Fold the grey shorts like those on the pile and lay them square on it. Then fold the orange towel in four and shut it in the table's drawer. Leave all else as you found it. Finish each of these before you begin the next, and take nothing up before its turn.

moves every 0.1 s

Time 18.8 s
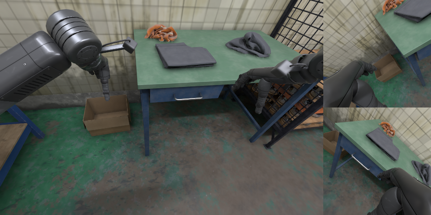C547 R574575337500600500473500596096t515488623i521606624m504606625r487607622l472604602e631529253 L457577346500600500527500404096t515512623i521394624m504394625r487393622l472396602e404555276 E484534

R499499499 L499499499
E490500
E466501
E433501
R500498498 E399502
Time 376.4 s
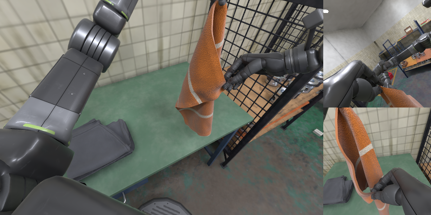C549 R546565332434572482482508598000t515543626i521553626m505550626r487547622l472549609e623561257 L530518347543584466432555550000t513459624i522448626m503452626r488453622l473452609e458540335 E520549

R487481499503508491500 L479500508500487502500
R487481499504508491500 L479500508500487502500
R487482499504508491500 L479500508500487502500
R487483498504508491500 L479500509500487502500
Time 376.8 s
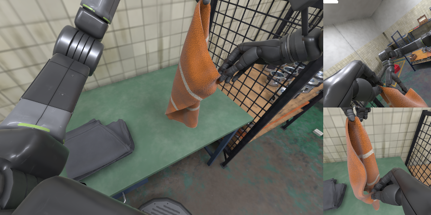C549 R541558333442581492494505600000t516543626i521553626m505550626r487547622l472549609e622552260 L522519351546585474423553536000t513459624i522448626m503452626r488453622l473452609e446543336 E520549

R486484498503508491500 L479501508501487502500
R487485499503508491500 L479501508501487502500
R487485499504508492500 L479501508500487502500
R487486499504508492500 L479501509500487502500
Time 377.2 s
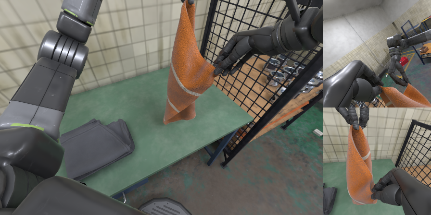C549 R537553333452588503506500600000t516543626i521553626m505550626r487547622l472549609e619544264 L514520356547586483416550521000t513459624i522448626m503452626r488453622l473452609e436546335 E520549

R487487498503508491500 L480501508500487502500
R487487499503508491500 L481501508501486503500
R487488499504508491500 L480502508500486503500
R487489498504507491500e483475511 L480503507500487502500
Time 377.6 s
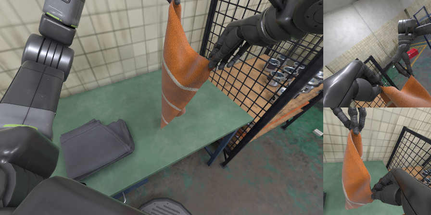C549 R532549334462592511515495599000t516543626i521553626m505549626r487547622l472549609e613535270 L507520360547588491412547507000t513459624i522448626m503452626r488453622l473452609e427547333 E520549

R487490498504507491500 L480504508500487502500
R488490499503508491500 L481504507501487502500
R488491499503508491500 L482506508501487503500
R488490498504508491500 L482508508501487503500
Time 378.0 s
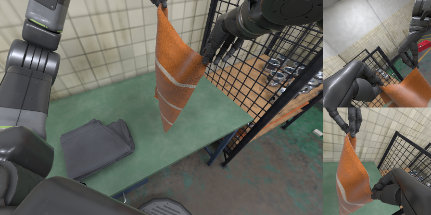C549 R527545334478596519526487596000t516543626i521553626m505549626r487547622l472549609e605525274 L498524364544590501411544489000t513459624i522448626m503452626r488453622l473452609e418549330 E520549

R487490498504508491500 L481509508500487502500
R487491499504508491500 L481510507500487502500
R488492499503508492500 L482509507501487502500
R488492498504508492500 L482511508501487503500
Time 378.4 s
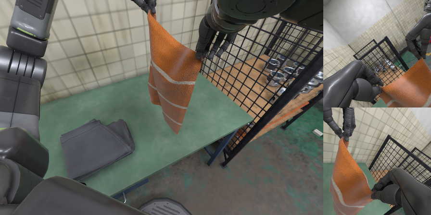C549 R522542334492596526534479591000t516543626i521554626m505549626r487547622l472549609e595517278 L490528368541591510413542473000t513459624i522448626m503452626r488453622l473452609e410551326 E520549

R488492498504508491500e471474502 L482511508500487503500
R488493499504508491500e469469497 L482512507500487502500
R488494499503508491500e467468494 L482513507501486502500
R488494499503508491500e466471494 L481513508501486502500
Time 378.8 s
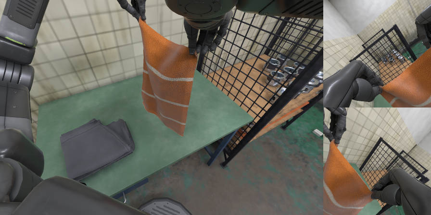C549 R518540335505595530540470587000t516543626i521554626m505549626r487547622l472549609e583506277 L483533372536592516418540459000t513459624i522448626m503452626r488453622l473452609e402552322 E520549

R488495498503508492500e465473493 L482513508500487502500
R491496499503506494500e471479493 L487511506500490502500
R494497499503504495500e479486495 L492507503500493502500
Re488493498 L497502501
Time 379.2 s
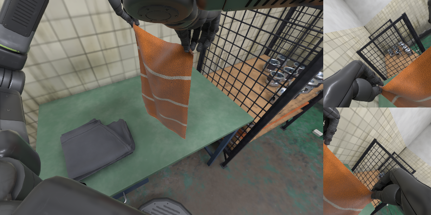C549 R515538335518593533544462581000t516543626i521554626m505548625r487547622l472549609e572497275 L476538376531593521424538447000t513459624i522448626m503452626r488453622l473452609e398554318 E520549

R501499498 L500500499
hold
hold
hold
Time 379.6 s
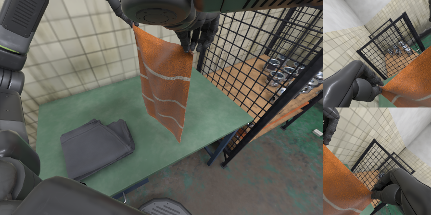C549 R515539335518593533544462581000t516543626i521554626m505548625r487547622l472549609e571496275 L476539376531593521424537447000t513459624i522448626m503452626r488453622l473452609e397554318 E520549

hold
hold
hold
R503499498 L503498498
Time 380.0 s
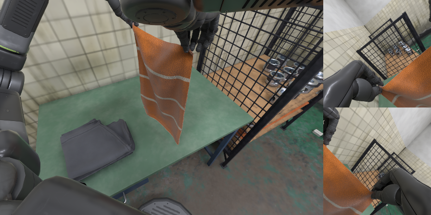C549 R515539335518593533544462581000t516543626i521554626m505548625r487547622l472549609e571496275 L476539376531593521424537447000t513459624i522448626m503452626r488453622l473452609e397554318 E520549

hold
L503498498
R501499498
hold
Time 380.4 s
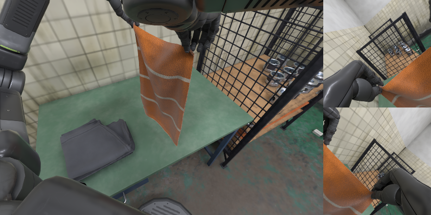C549 R515539335518593533544462581000t516543626i521554626m505548625r487547622l472549609e571496275 L477538376531593521424537447000t513459624i522448626m503452626r488453622l473452609e397554318 E520549

hold
hold
hold
hold
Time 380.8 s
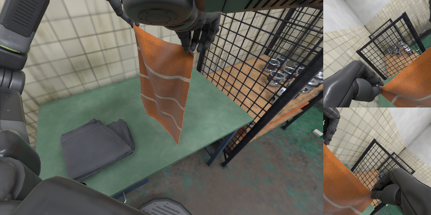C549 R515539335518593533544462581000t516543626i521554626m505548625r487547622l472549609e571496275 L477538376531593521424537447000t513459624i522448626m503452626r488453622l473452609e397554318 E520549

hold
hold
hold
hold
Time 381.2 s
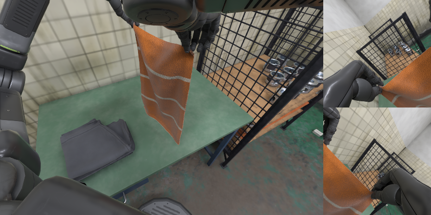C549 R515539335518593533544462581000t516543626i521554626m505548625r487547622l472549609e571496275 L477538376531593521424537447000t513459624i522448626m503452626r488453622l473452609e397554318 E520549

hold
hold
hold
hold
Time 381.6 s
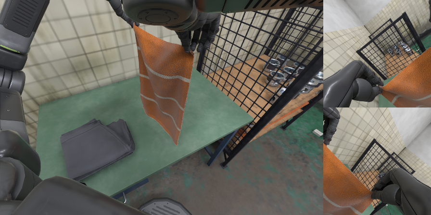C549 R515539335518593533544462581000t516543626i521554626m505548625r487547622l472549609e571496275 L477538376531593521424537447000t513459624i522448626m503452626r488453622l473452609e397554318 E520549

hold
R501499498 L501499498
R502502497 L501503498
R502506497499500500500 L501508499
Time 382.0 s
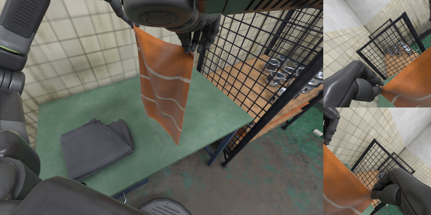C549 R515539335518593533544462581000t516543626i521554626m505548625r487547622l472549609e571497275 L477539376531593521424537447000t513459624i522448626m503452626r488453622l473452609e397554318 E520549

R504511499 L501514501
R505515500499501501500 L502518503500499501500
R507518501 L504522505
R507519502 L505522505
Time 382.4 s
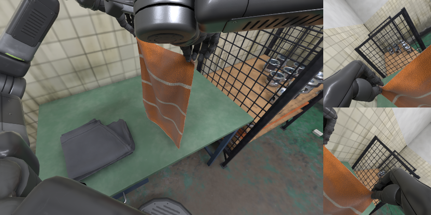C549 R517546335518593532545464582000t516543626i521554626m505548625r487547622l472549609e573499277 L478548378530593521424537446000t513459624i522448626m503452626r488453622l473452609e396557317 E520549

R509519504499500501500 L507521506500500501500
R510518505 L508519507499500501500
R512517508e507508503 L511517509499500501500
R513515510499500500500 L513515510e508504506
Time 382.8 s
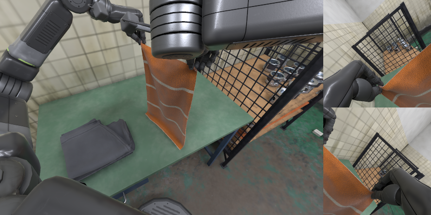C549 R521554339517594530545465582000t516543626i521554626m505548625r487547622l472549609e576503278 L481556381529594520424535446000t513459624i522448626m503452626r488453622l473452609e397560317 E520549

R514514511 L514514511500500501500e508503506
R514513511499500501500 L514513511
R515514511 L515513511
R515514511 L515513511500499501500
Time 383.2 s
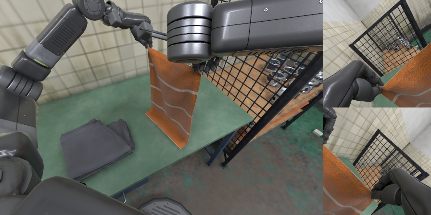C549 R527560344516594529546467583000t516543626i521554626m505548625r487547622l472549609e580507280 L486562386528594520423534446000t513459624i522448626m503452626r488453622l473452609e401561320 E520549

R514514511 L515513511
R514514511 L514514511500500501500
R514514511500500501500 L514514511
R513515511 L514514510
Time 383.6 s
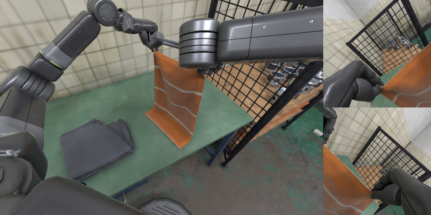C549 R532566349515595529546468583000t516543625i521554626m505548625r487547622l472549609e583511281 L492568392527594519423533446000t513459624i522448626m503452626r488453622l473452609e407563323 E520549

R513515510 L513515510
R514516510499500500500e505509503 L513516510499499501500
R513515510e504507502 L513515510
R513515510 L513514510
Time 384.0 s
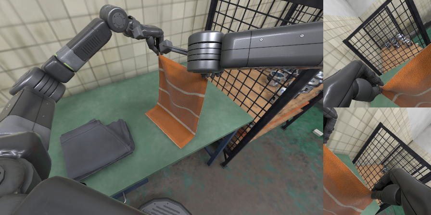C549 R537573354515595527546469583000t516543625i521554626m505548625r487547622l472549609e586515282 L497575396526595519423532445000t513459624i522448626m503452626r488453622l473452609e412566326 E520549

R513516509 L513515510
R513515510 L513515510
R513516510 L513515510
R514516510 L513516510500500501500
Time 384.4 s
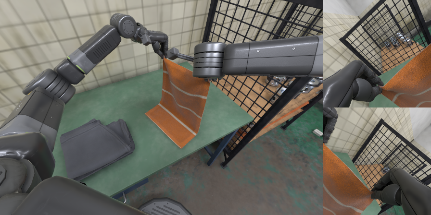C549 R542580358516595527546469583000t516543625i521554626m505548625r487547622l472549609e588520283 L502582401526595518423532445000t513459624i522448626m503452626r488453622l473452609e418568328 E520549

R514516510500500501500 L513516510
R513515510 L513515510
R513516510 L513515510
R512515509500500500500e501509503 L513515510
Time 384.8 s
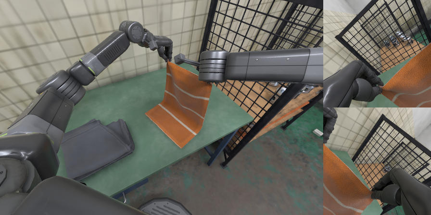C549 R547587363515595527546469583000t516543625i521554626m505548625r487547622l472549609e590525284 L507589406525595518423531445000t513459624i522448626m503452626r488453622l473452609e424571330 E520549

R512516509 L513516510
R513515510 L512516510500500501500
R513516510 L512516510
R514516510500500500500 L513515510
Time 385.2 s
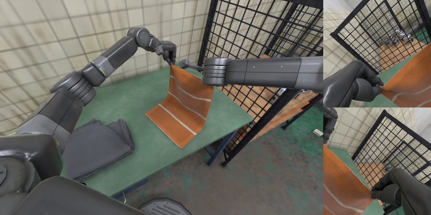C549 R551593367515595527546469584000t516543625i521554626m505548625r487547622l472549609e591529285 L511595410525595518422530445000t513459624i522448626m503452626r488453622l473452609e432573331 E520549

R513516509 L513515509
R513516510 L513514509
R513515510500501500500e499510503 L513515510
R513516510 L513515510
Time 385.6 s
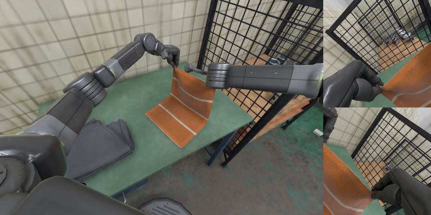C549 R557601372515595526546470583000t516543625i521554626m505548625r487547622l472549609e592534286 L517603415525595518422530445000t513459624i522448626m503452626r488453622l473452609e440574332 E520549

R512515510500500501500 L513515510
R512516509 L512514509500500501500
R511512507 L510511507
R508508504500500500500 L507508504
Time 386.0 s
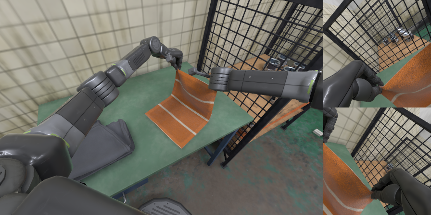C549 R561607376514596526546471584000t516543625i521554626m505548625r487547622l472549609e592539286 L521609419524596517422529445000t513459624i522448626m503452626r488453622l473452609e449573332 E520549

R503503501 L503503501
hold
hold
R500498499
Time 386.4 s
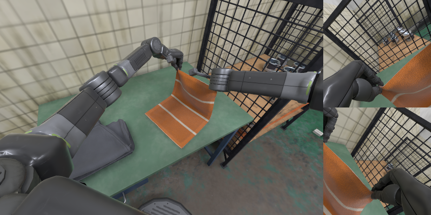C549 R562608377514596526546471584000t516543625i521554626m505548625r487547622l472549609e592540287 L522609420524596517422530445000t513459624i522448626m503452626r488453622l473452609e452573332 E520549

hold
hold
hold
hold
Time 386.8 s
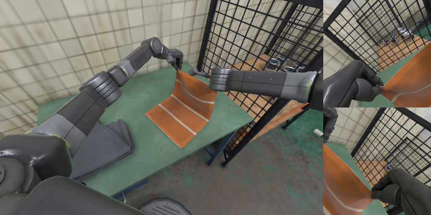C549 R562608377514596526546471584000t516543625i521554626m505548625r487547622l472549609e592540287 L522610420524596517422530445000t513459624i522448626m503452626r488453622l473452609e451573332 E520549

hold
hold
hold
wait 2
R498499495 L497499496
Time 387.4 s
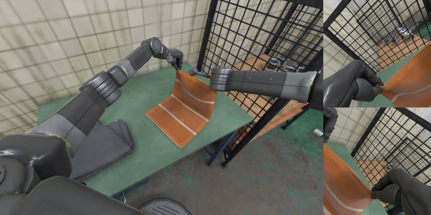C549 R562608377514596526546471584000t516543625i521554626m505548625r487547622l472549609e592540287 L522609420524596517422530445000t513459624i522448626m503452626r488453622l473452609e451573332 E520549

R494499492 L494499492
R490500487501500499500 L490500486500500499500
R486501484502500499500 L487501482501500498500
R485503482502500499500e502509500 L485503481e468510494
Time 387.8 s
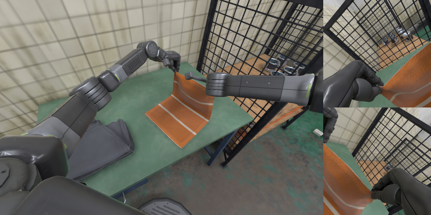C549 R557608372515595527546469583000t516543625i521554626m505548625r487547622l472549609e592540287 L517610415525595518422531445000t513459624i522448626m503452626r488453622l473452609e442577331 E520549

R485504482e501511501 L485503481501500498500
R486505482501500499500 L486504481
R486505482502500499500 L486505481500500499500
R486506482 L486505482500500499500
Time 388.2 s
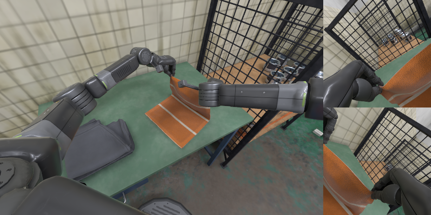C549 R552610366516594529545467583000t516543625i521554626m505548625r487547622l472549609e592543287 L512612409527594519423533445000t513459624i522448626m503452626r488453622l473452609e430581328 E520549

R487507482501500499500 L485506482501500498500
R486507482502500499500 L486507482
R486508482e491504505 L486507483501500498500
R487509483502500499500 L487507483
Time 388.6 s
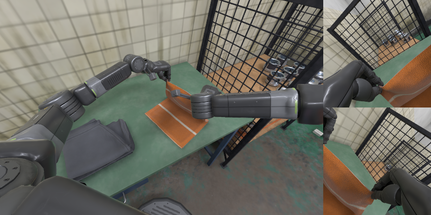C549 R546614358517593531545464582000t516543625i521554626m505548625r487547622l472549609e590545288 L505616401529593521424536446000t513459624i522448626m503452626r488453622l473452609e420584323 E520549

R488510484 L487509483501500499500
R488511484501500499500 L487510484501500499500
R488512484501500499500e494517503 L487511484501500498500
R488512484502500499500e496523502 L488512485501500498500
